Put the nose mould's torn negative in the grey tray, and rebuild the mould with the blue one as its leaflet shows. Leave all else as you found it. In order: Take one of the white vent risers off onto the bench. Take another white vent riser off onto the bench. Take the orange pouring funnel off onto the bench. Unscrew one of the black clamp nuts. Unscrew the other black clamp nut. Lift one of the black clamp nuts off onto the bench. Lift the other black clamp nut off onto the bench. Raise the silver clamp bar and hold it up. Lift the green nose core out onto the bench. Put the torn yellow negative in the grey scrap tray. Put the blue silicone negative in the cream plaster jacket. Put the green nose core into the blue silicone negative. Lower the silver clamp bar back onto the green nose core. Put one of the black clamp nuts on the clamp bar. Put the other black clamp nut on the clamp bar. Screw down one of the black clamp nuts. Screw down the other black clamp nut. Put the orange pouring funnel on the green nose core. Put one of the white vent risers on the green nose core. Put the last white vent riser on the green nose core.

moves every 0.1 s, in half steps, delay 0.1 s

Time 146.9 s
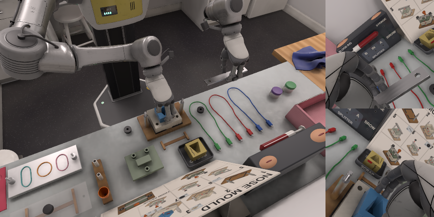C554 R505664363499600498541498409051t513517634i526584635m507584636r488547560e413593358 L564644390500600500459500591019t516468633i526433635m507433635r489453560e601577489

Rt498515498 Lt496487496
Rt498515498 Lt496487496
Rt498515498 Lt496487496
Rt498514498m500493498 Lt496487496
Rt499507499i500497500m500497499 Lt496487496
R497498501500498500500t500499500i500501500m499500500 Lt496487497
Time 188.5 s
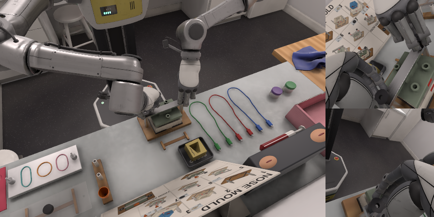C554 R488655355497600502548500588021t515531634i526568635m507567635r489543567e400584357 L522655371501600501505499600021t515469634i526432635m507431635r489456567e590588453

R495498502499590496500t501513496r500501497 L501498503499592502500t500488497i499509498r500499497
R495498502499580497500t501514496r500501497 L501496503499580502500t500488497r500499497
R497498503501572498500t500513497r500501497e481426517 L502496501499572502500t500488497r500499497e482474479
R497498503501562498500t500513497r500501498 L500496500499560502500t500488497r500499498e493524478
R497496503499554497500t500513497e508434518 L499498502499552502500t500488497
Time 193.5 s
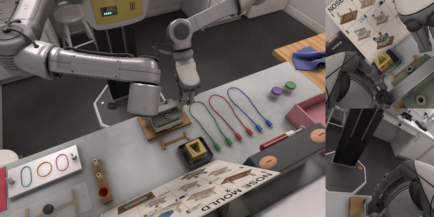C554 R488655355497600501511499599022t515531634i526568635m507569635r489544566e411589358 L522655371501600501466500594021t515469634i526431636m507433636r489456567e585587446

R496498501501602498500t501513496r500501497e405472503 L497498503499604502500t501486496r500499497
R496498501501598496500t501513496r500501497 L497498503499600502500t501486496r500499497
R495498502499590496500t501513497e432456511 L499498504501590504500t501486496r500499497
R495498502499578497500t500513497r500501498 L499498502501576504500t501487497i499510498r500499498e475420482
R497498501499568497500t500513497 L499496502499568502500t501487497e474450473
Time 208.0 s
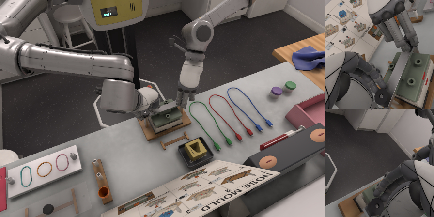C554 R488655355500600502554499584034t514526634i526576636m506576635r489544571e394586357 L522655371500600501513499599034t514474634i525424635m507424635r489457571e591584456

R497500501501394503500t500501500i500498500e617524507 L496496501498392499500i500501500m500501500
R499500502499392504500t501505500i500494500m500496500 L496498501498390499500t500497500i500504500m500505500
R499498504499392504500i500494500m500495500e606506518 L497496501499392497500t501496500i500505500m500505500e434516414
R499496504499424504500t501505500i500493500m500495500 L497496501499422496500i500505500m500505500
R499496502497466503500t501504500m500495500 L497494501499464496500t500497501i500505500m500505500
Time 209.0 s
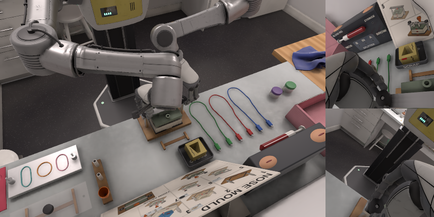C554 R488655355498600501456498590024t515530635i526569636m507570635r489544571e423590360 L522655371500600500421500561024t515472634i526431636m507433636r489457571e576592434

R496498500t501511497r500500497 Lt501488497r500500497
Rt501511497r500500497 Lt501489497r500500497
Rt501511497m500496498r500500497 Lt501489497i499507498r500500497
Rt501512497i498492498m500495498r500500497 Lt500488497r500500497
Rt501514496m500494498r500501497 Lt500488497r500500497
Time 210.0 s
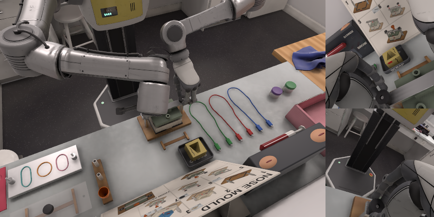C554 R488655355497600501498499600021t515531634i526568636m507569635r489545561e416590358 L522655371500600500455500589020t515469634i526431636m506433635r489455562e582591441

R496498499501606498500t501515496r500501499 L497498501499608502500t500487497r500499499
R496498501501602498500t501515496e403474503 L497498503499604502500t500487496r499498499
R496500501499598496500t501514496 L499500504499600502500t500487496
R494498500499590496500t501514496 L499500504501592503500t500487496e491434501
R494498500499580497500t501514496 L497498503501580504500t500487497e476420483
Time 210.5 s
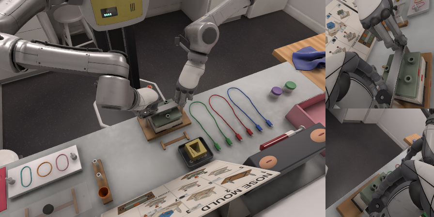C554 R488655355499600502579500561021t515531634i526568636m507569635r489546560e391583358 L522655371502600501547499588020t515468634i526431636m506432635r489453560e591582456

R496500501499572497500t501514496 L499498502499570502500t499488497i498509497
R496500500499566497500t501513497 L499498502500562500500t499487496e492516480
R496500500501562498500t501513497 L497498501500560500500t499488496
R499500504501560498500t500512497i498489497e480506503 L499498502502560501500t499487496m500506498
R498500506500568500500t500513497e458578493 L499498504502568501500t499487496
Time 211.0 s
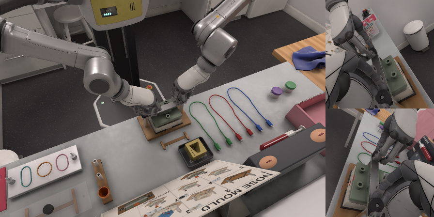C554 R488655355500600503600500503021t515532634i526569636m507570635r489546560e383568361 L522655371500600499590500545020t515468634i525431635m506432635r488453560e588577452

R495500502498582499500t501514496i498491497 L497498503500580500500t499488497
R496500501499594497500t501514496 L497498503501590498500t499488497
R499500504499602497500t500513496i498490497 L499498504501598498500t499487497
R499500502498606499500t500513496 L499498502503604499500t499487497e430524419
R499500502498610499500t500512497i498491497 L499498502503608499500t499488497i499508498m501505498
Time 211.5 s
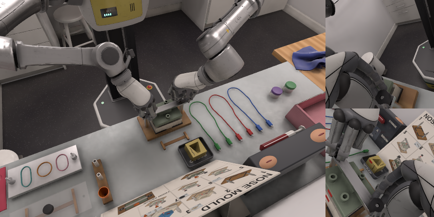C554 R487655355503600502571499430021t515532634i526569636m507570635r489546560e379587359 L522655371499600499594500467021t515469634i525431635m506433635r488453560e581589440

R499498502497610501500t500506499i499496499m500498499e605520487 L499498502501608496500t499495498i500503499m500502499
R499498502497610501500t500501500i500501500m500501500 L499498502500608496500t500500499i500499500m500499500
R499498502497576503500t500501499i500502500 L501498503501574496500t500501500
R499498502499528504500t500501499m500502500 L501498503501526496500m500498500e476500478
R499498502499470502500t500501499i500501500m500502500 L499498502499470496500t500499500i500499500
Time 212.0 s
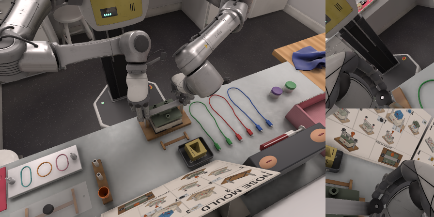C554 R487655355503600499496499400025t515529634i526570636m507570635r489546560e401593357 L522655371499600500540501409025t515471634i525430635m506431636r488453560e564592423

R499500502500422500500t500500499i500502500m500503500e425486502 L499500502499424497500t500501500i500498500m500498500e542496530
R499500502500398500500t499496500i500506500m500506500r500499502 L499500502500400500500t499504500i500495500m500495500r500501502
R499496502498392499500m500504500r500498505 L501498503500392500500m500494500r501503506
R497496501499392497500i499504500r500499506e413476515 L501498503497392501500m501496500r501503507e568484570
R497496501501394498500t500499500r500499506 L501498503497396501500t500500501r501502507
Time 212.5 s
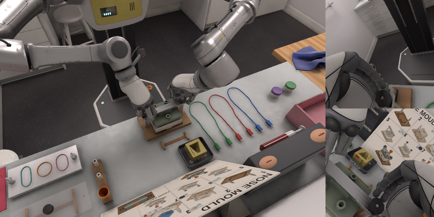C554 R488656355501600500566499424034t514525634i526576636m507576635r489545564e385590358 L522655371501600501592499460033t514475634i525425635m506425635r489455564e575591433

R499496502503400499500t500501500r500499506 L503496503497402501500t500499500r500501505e553470571
R499496502503404497500i500499499e503424510 L501496503497406503500r500500504
R501498503503416497500 L501498503497418503500e528456551
R501496498501432496500r500500501 L501498503497430503500
R501494496501440498500e525500494 L499496502497438501500
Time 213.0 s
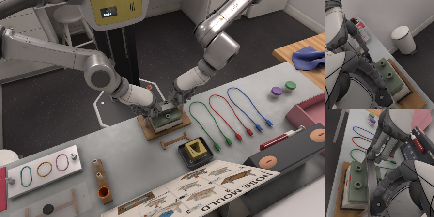C554 R487656355500600502600500500033t515526634i525575635m507576635r489543571e380573361 L522655371501600501591499541033t515474634i525424635m507425635r489456571e587581450

R502496501500438500500e514558486 L497496503497436501500
R499498504502434501500 L495498502497432501500e515514523
R499498504502426501500 L494498504497426501500
R502496505502416501500 L498500506497416501500
R504496506502406501500e583552488 L499498504496406501500
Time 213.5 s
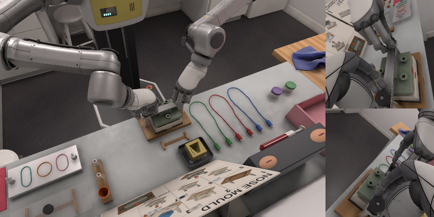C554 R487655355500600502582499558033t515526634i526575635m507576635r489544571e385582359 L522655371501600502549498587033t515474634i525424635m507425635r489456571e591579456

R501498504502402501500 L497496501496398501500
R499498502501398503500e611526500 L496496500496394500500
R499500502499394502500 L496498501498394499500
R501498503499392502500t500503500i500498500m500498500e619504512 L496496501499392497500t500497500i500504500m500504500e441520412
R501496504499390504500t501504500i500496500m500496500 L496494501499390497500t501496500i500505500m500505500
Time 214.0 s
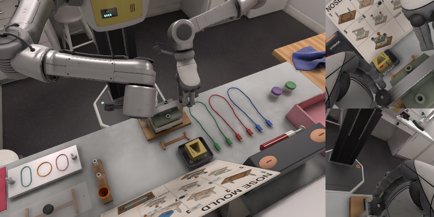C554 R488655355500600502503498600033t515526634i526575635m507576635r489544571e408591357 L522655371499600501459499591033t515474634i525425635m507425635r489456571e587592448

R499496504499416504500t501504500e584496516 L495496502499416497500t501496500i500505500m500505500
R499498504499460504500t501504500i500497500m500496500 Lt501496500i500505500m500505500e471504464
R499498504499492504500t500499500i500497500m500496500 Lt500501500i500505500m500505500
R499498504497504501500i500497500 L497496501501502498500i500506500m500505500
R499498502498526499500i500497500m500501500 L497498503501510498500t500496499i500502499m500502499
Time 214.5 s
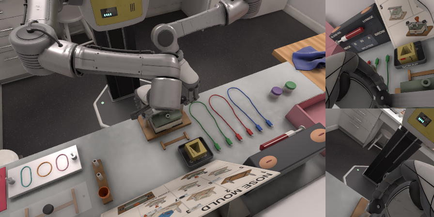C554 R488655355497600501457498590026t515528634i526570635m507570635r489544571e423590360 L522655371500600500422500563024t515472634i526431636m507432636r489456571e577594435

R499498502500564500500i500496500 L497498503500522500500t501490498i499504498m500504498r500500498
R497498501500590500500t500503500i499500500m500499500e435500487 L495498502500532500500t501485497i499506498m499506497r500500497
R496498500500600500500t501509498i499498499m500495499r500500498 L496498500500534500500t501486497i499508498m499507497r500500497
R496498499501600498500t501514497i499495498m500493498r500500497e412486491 L497498501498534499500t501487497r500500497
R496498499501598498500t501513496m500493497r500500497 L497498501497534501500t500488497i499509497r500500497
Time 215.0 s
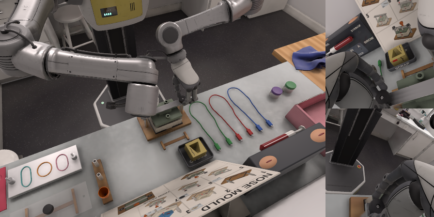C554 R488655355497600501523499597023t515530634i525569635m507570635r489544570e410589357 L522655371500600500438500579021t515469634i526431636m506433635r489456568e580593439

R498498499501594498500t501513497i499493499m500492498r500500497 L499498502499534502500t500488496r500500497
R497498501500590496500t501512497i499493498r500500497e419470506 L499498502500534500500t500488496r500500497
R496498500500586496500t501512497r500500497 L497498501500534500500t500488497r500499497
R496498499499582497500t501512497r500500497e450444514 L497498501499534502500t500488497m501505498r500499497
R498498499499576497500t501512497m499492497r500501497 L497496501499532502500t500488497r500499497
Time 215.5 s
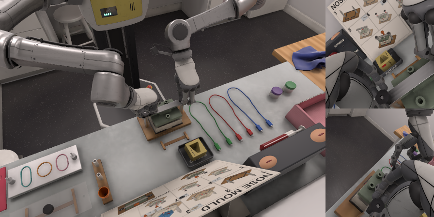C554 R488655355499600503587499550021t515532634i526569635m507570636r489544565e388581358 L522655371501600500465500594020t515469634i526432635m505433635r489456563e585592445

R498498499499566497500t501512497r500501497 L497496501500530500500t500488497
R496498500501560498500t501512497m499494497e491456512 L497498501500528500500t500488497r499499498
R496500505501558498500t501512497m500496498r500501498e471512502 L497498501499526502500t499488497r499498499
R495498507499562497500t501512497e462566494 L496496500499526502500t499487497
R495498507499568497500t501512497r500501499e467584492 L494496500500526500500t499487496
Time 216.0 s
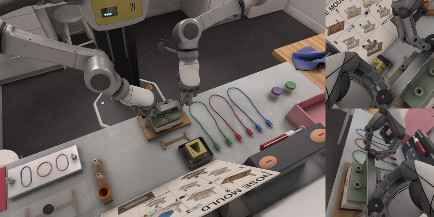C554 R488655355500600503600500493021t515531634i526569635m507567635r489545561e382569361 L523655371500600500489500599020t515469634i526431635m506434635r489454560e589591451

R496500505499580497500t501513496r500501499 L493496502500530500500t499487497m501503499e508490514
R499498504499578497500t501513496 L492496504499528502500t499486497
R498498499499550497500t501512497m500493498 L495498502499518502500t499486496i498508498
R498498499t501512497m499492497 L495498502t499487497m500505498
R496498499498504499500t501512497i498495499 Lt499487496
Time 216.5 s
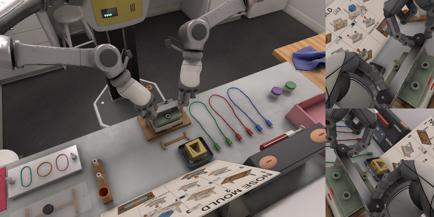C554 R488655355503600502582498442021t515531634i527568635m507570635r489546560e378585360 L522655371500600500510500600020t515469634i526431635m507433635r488453560e591589455

Rt501512497 Lt499487497
Rt501512497 Lt499487497
Rt501508498i499496499m500496499 Lt499491498i499506499m500503499
Rt500502500i500499500m500499500 L495498502500498500500t500498500i500501500m500501500
R496498499499498502500t500499500i500501500m500501500 Lt500501500i500499500m500499500
hold
R497498501500500500500t500499500i500501500m500501500 Lt500500499m500499499
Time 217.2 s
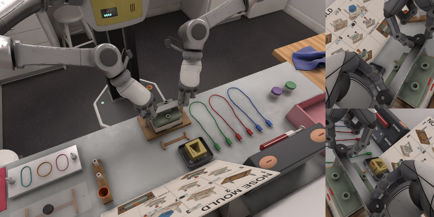C554 R488655355503600501582498442023t515530634i527569636m506570635r489546560e378585360 L522655371500600500509500600023t515471635i525430636m506432636r488453560e591589455

Rm500502500 Lt500501500i500499500
Rt499496500i500503500m500504500 Lt500503500i500496500m500496500
Rt499493500i499509499m500508500r500498504 Lt499507500i500493500m500490500r500502504
R497492501i499511499m500507500r500497507 L499492502t499508500i500492500m500488500r501503507
R499474502i499507500r500498508 L499476502t499504500m500492500r501503507
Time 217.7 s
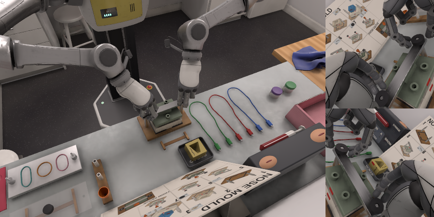C554 R487655355503600501582498442032t515526634i527574635m506574635r489546561e378585360 L522655371500600500509500600031t514474634i525426636m506427635r488453561e591589455

R495460492500502500500i499502500m501502500r500499506 L501458503t500498500i500499500m501500500r500501506e499468502
R480462461500510500500t500499500r500500504 L506438507t500500499i500498500m501500500r500500504e499450508
R464474429499518502500i500499500r500500503 L518428509t499504500i500495500m500496500r500500503
R456490409499522502500 L542432518500504500500t499509500i500491500m500491500
R455500402499524502500 L567444527500506500500t498511500i500489500m500489500
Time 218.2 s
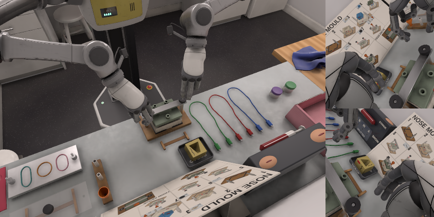C554 R482648344502600501576499435041t514522634i526580635m507579635r489543571e374580361 L525641372500600500510500600045t514480634i525418636m507418635r489456570e592580458

R453508402499524502500e483502505 L586462534500508500500t498511500i500489500m500489500r500500501
R453508402497524501500e490502503 L591476536502508501500t498511500i500489500m500489500
R453506402497524501500e496506500 L588484534500508500500t498511500i500489500m500489500
R453508402497524501500e501510498 L576486530501506498500t498511500i500489500m500489500
R452510399497524501500e508508496 L556490523501504498500t498511499i500489499m500489500
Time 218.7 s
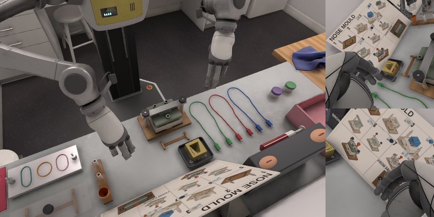C554 R470650317501600501560500420041t514522634i526580635m507579635r489543571e370579363 L547634380500600499517501599080t511497634i525400636m507400635r489456571e598572479

R451514401499526502500 L533492514t498511499i500490499m500489500
R454524404499526502500 L514496507t499508499i500493499
R460540417497524501500
R473558445 Li500499500
R486566474
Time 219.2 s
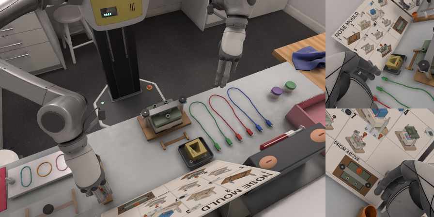C554 R459657293500600501542501409041t514522634i526580635m507579635r489543571e372583361 L554633382500600500518500598103t509510633i525388635m507388635r489456571e599570487

R495560492 L499498502
R499544502
R500522504
hold
hold
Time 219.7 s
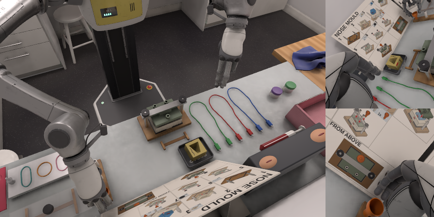C554 R458669291500600500542500409041t514522634i526580635m507579635r489543571e374592360 L554633382500600500518500598103t509510633i525388635m507388635r489456571e599570487

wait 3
L497498501
R501496503
Re510496497
hold
hold
R497502503t500502500i500498500m500498500
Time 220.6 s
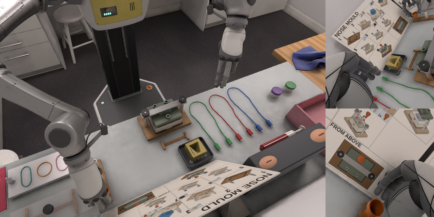C554 R458668291500600500542500409041t514522634i526580635m507579635r489543571e374591360 L553632382500600500518500598103t509510633i525388635m507388635r489456571e599569486

R498500506500502500500t501505500i500496500m500495500
hold
Rt501504500i500496500m500495500
Rt501504500i500496500m500495500
Ri500496500m500495500
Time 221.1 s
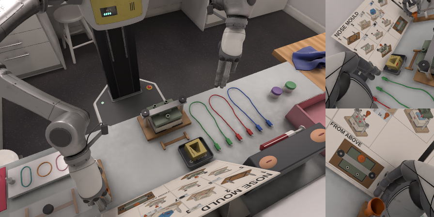C554 R458669291500600500541500409032t515527634i526576635m507574635r489543571e374592360 L553633382500600500518500598103t509510633i525388635m507388635r489456571e599570486

Rt501504500i500496500m500495500
Rt500499500i500496500m499500500
Ri500496500m500501500
Rt500505499i499499500m500497499
R499496502t501511498i499499499m500494498r500500497
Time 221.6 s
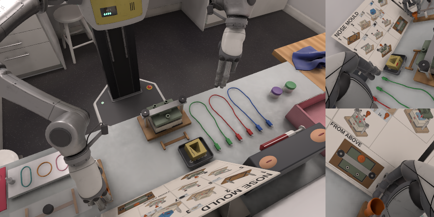C554 R458669291500600500541500409028t515527634i526571635m507571636r489543571e374592360 L553633382500600500518500598103t509510633i525388635m507388635r489456571e599570486

R499484502t501508499i499500500m500496499
R499468502t501507498i500498499r500500497
R499448504t500508498i500496499m500496498r500500497
R502432507t500508498m500495498r500500497
R511418517t500509498r500500497e503454503
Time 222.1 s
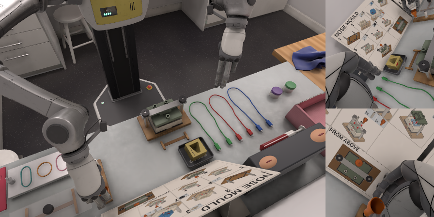C554 R458663291500600500541500409026t515529634i526572635m507571636r489543568e373588361 L553633382500600500518500598103t509510633i525388635m507388635r489456571e599570486

R524412532t500509498i499496499r500501497e509446503
R538424552t500510498m499495498r500501497
R553444571t501511498i499495499m499494498r500501497
R562468580t501512497
R565482584t500511497m500494498r500501498
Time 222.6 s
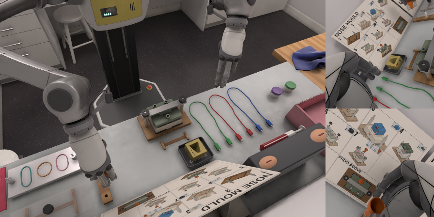C554 R466644302500600499541499409025t515530634i525572635m506570635r489545563e374577362 L553632382500600500518500598103t509510633i525388635m507388635r489456571e599570486

R565488585t500511497e541490492
R564490587t500511497i499494498r500501499e548488492
R564488587t500511497r500501499
R564490587t500511497
R565488585t500511497
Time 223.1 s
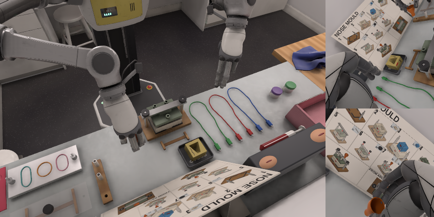C554 R483640324500600499541499409025t515530634i525571635m506570635r489546560e384575360 L554633382500600500518500598103t509510633i525388635m507388635r489456571e599570486

R565490585t500511497e568492495
R565490585t500511497e575490498
R565494585t500511497e575492500
R558508579t500511497
R548524567t500511497
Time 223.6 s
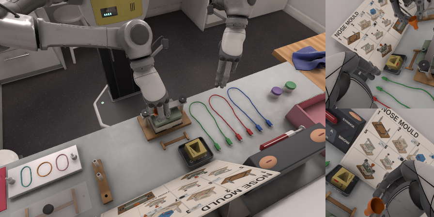C554 R501638346500600500541500409025t515529634i525571635m506570635r489546560e402572359 L554633382500600500518500598103t509510633i525388635m507388635r489456571e599570486

R528534540t499511497
R511536517t499511498
R499522504t499511498
Rt499508499i500497500m500496499
Rt499508498
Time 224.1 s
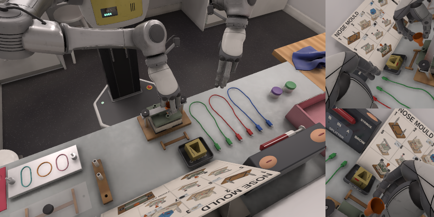C554 R508646356500600500541500409025t515529634i525571635m506570635r489546560e411577359 L554633382500600500518500598103t509510633i525388635m507388635r489456571e599570486

Rt499508498
R497500501t499508498
R497506501t499508499i499496499
R497512501t499508499
R497514501t499508498
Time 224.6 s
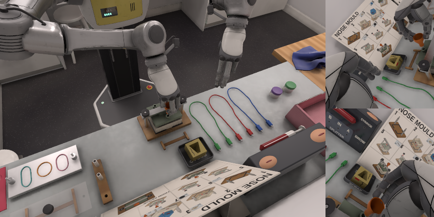C554 R508646356500600500541500409026t515529634i526572635m506570635r489546560e411578359 L554633382500600500518500598103t509510633i525388635m507388635r489456571e599570486

R497512501t499508498
R497514501t498508498
R496516500t498508498
R496512500t498508498
Rt498508498
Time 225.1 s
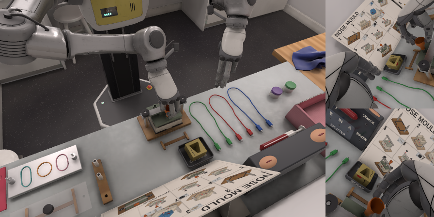C554 R508651356500600500541500409026t515529634i525572635m506570635r489546560e412581358 L554633382500600500518500598103t509510633i525388635m507388635r489456571e599570486

Rt498508498
Rt498508498
Rt498508498
Rt498508498
Rt499515496i499493498m500493497r500500501
Rt500524492i499489496m500488495
Rt500527491i499487496m500487495
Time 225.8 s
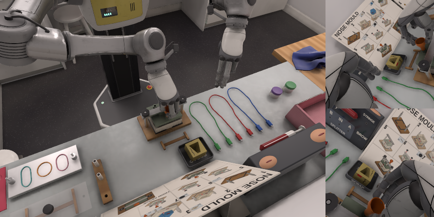C554 R508651356500600500541500409025t515529634i525571635m506570635r489546560e412582358 L554633382500600500518500598103t509510633i525388635m507388635r489456571e599570486

R497500501t500527491i498487496m500487495
Rt500527491
R497502501t500527491r500500499
Rt501530488i498485495m499485494
R499504502t501534486i498483494m499484493
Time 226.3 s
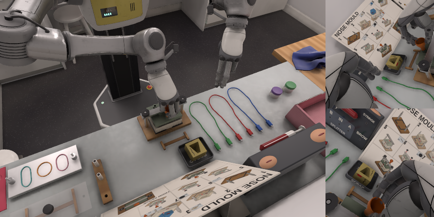C554 R508651356500600500541500409024t515530634i526571635m507569635r489546561e412582358 L554633382500600500518500598103t509510633i525388635m507388635r489456571e599570486

R499510502t502537484i497481494m499482492
R497518501t502536485e504508499 L497498501
R497520501t502536485
R497518503t502536485
R497514503t504537484
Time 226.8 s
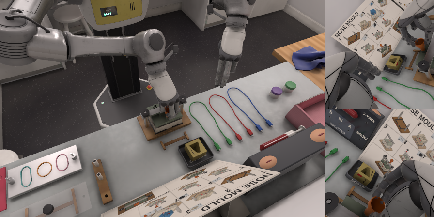C554 R508652356501600499541499409023t515531634i526571635m507569635r489546560e412582358 L553632383500600500518500598103t509510633i525388635m507388635r489456571e599570486

R497510501t504537484
R499508502t504537484
Rt504537484
Rt504537484i497482494
R497508503t504537484
Rt504537484
